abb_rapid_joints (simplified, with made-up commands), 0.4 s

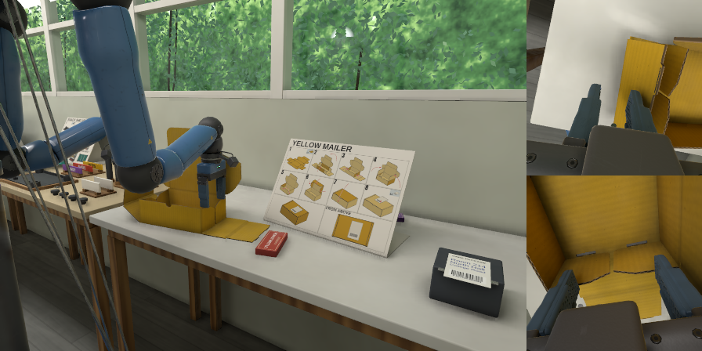R joints -12 5 104 -1 -109 -88, 451 -140 87, 1 -1 -100, 99 16 1, 86. L joints -4 -12 125 4 -100 15, 395 175 113, 23 -9 -97, 15 -98 13, 30. Torso joints 736. Base. Camera -317 -830 405, 82 53 -23, 55 -84 1
T_ROB_R: MoveAbsJ [-11.8,4.7,104.4,-0.6,-108.7,-87.7], v10, fine, tool0;
T_ROB_R: g_MoveTo 86.1;
T_ROB_L: MoveAbsJ [-4.4,-12.0,125.3,4.2,-100.0,14.9], v10, fine, tool0;
T_ROB_L: g_MoveTo 30.4;
Set_torso [735.6];
Set_base [0.0,0.0,0.0];

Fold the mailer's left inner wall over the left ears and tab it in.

T_ROB_R: MoveAbsJ [-11.7,4.5,102.9,0.1,-107.6,-87.8], v20, fine, tool0;
T_ROB_R: g_MoveTo 86.2;
T_ROB_L: MoveAbsJ [-23.7,-6.5,124.6,-8.7,-104.7,30.1], v200, fine, tool0;
T_ROB_L: g_MoveTo 71.8;
